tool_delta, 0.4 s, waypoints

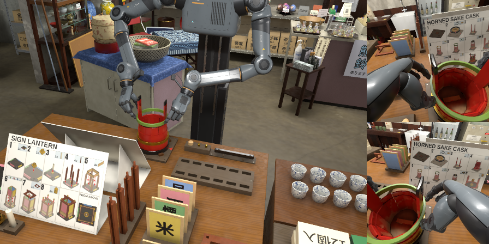R -203 746 1316, 48 87 -12, -42 11 -90, 27, tips 13 18 123, 26 78 125, 6 45 65, -13 42 58. L -42 745 1274, -45 88 14, 9 -11 99, 26, tips 14 -19 123, 26 -79 125, 6 -44 68, -13 -41 61. Base. Camera 938, 2 51 86, 100 -4 0

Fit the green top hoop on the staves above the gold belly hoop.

R504499510501501499486t505506499i500492499m500500501r500499501 L503503508499502502485t503495500i499507500m500500500r500500500 B500500500
